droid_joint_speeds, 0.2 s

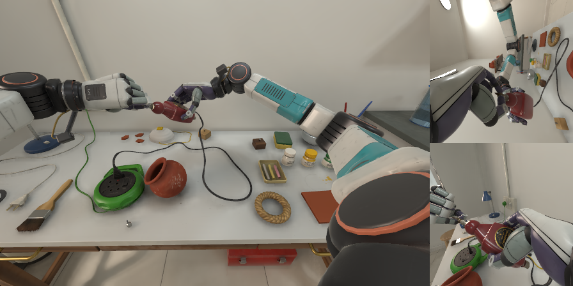R joints 39 71 -16 93 118 -53 9, 574 -336 977, 8 78 -62, 98 6 20, 67, tips 16 11 122, 20 94 122, 3 91 123, -12 96 121, -28 99 100. L joints 95 3 -80 55 -21 63 49, 564 -245 1023, 16 -87 -48, 84 37 -40, 0, tips 16 -37 104, 20 -57 104, 7 -33 70, -8 -29 64, -17 -31 56. Torso joints 278. Camera 140 -64 1201, 57 -59 -58, -72 -70 0

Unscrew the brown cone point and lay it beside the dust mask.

[-0.01, 0.00, 0.01, 0.00, 0.01, 0.00, -0.01, 0.44, 0.000, 0.000, 0.000, 0.000, 0.000, 0.000, 0.000, 0.000, 0.000, 0.000, 0.000, 0.000, 0.000, 0.000, 0.000, -0.13, 0.14, 0.04, 0.26, 0.17, -0.41, 0.36, 1.00, 0.000, 0.000, 0.000, 0.000, 0.000, 0.000, 0.000, 0.000, 0.000, 0.000, 0.000, 0.000, 0.000, 0.000, 0.000, 0.000]
